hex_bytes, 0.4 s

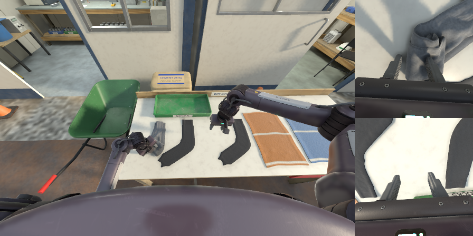R 236 618 366, 0 100 9, -100 0 3, 55. L -160 734 277, 16 97 16, 68 -23 70, 48. Base. Head 0 54. Camera 1576, 0 81 58, 100 0 0

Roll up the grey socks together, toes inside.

8008008008008008007F87FF80181E8008008008F6800800800800800
